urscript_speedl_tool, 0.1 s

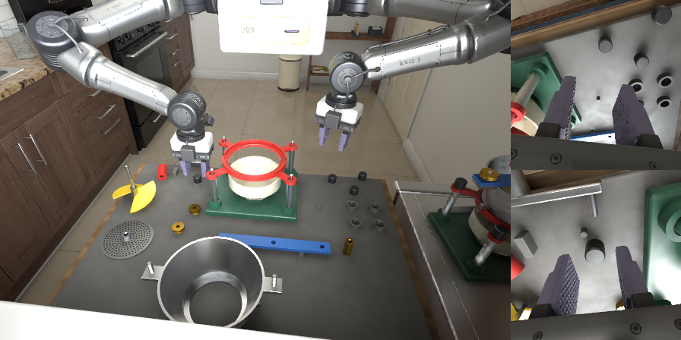R -159 496 653, 0 100 0, 99 0 -12, 40. L 195 407 650, 0 100 0, 85 0 -53, 40. Base. Camera 549, 0 61 79, 100 0 0

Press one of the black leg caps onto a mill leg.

speedl(in_tool([0.000, 0.000, 0.000, 0.00, 0.00, 0.00]), a=5) # right
rq_move(147) # right
speedl(in_tool([0.015, 0.020, 0.221, 0.03, 0.04, 0.27]), a=5) # left
rq_move(146) # left
set_base([0.000, 0.000, 0.00])
